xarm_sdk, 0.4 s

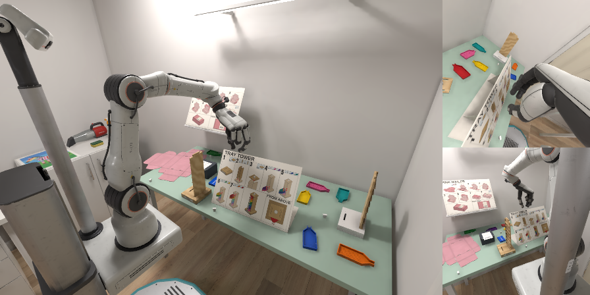R 575 -87 1133, -2 -3 -100, 7 -100 3, 26, tips 21 43 176, 34 90 178, 9 90 177, -14 58 93, -30 55 85. Base. Camera -152 -658 1561, 66 62 -42, 66 -75 -5
arm.set_servo_cartesian([575.5, -87.4, 1132.7, 178.5, 1.1, 4.3])
arm.set_gripper_position(160)
arm.move_thumb(21.3, 43.0, 176.4)
arm.move_index(34.1, 89.7, 177.7)
arm.move_middle(9.3, 90.0, 177.3)
arm.move_ring(-13.9, 57.5, 93.3)
arm.move_little(-30.1, 55.4, 84.9)
base.move(0.0, 0.0, 0.0)

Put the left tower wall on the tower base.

arm.set_servo_cartesian([575.3, -87.6, 1132.9, 178.7, 1.1, 4.3])
arm.set_gripper_position(161)
arm.move_thumb(21.3, 43.1, 176.4)
arm.move_index(34.7, 89.6, 177.7)
arm.move_middle(10.0, 90.6, 177.3)
arm.move_ring(-13.9, 57.6, 93.1)
arm.move_little(-30.3, 55.6, 84.1)
base.move(27.2, -112.9, 0.0)
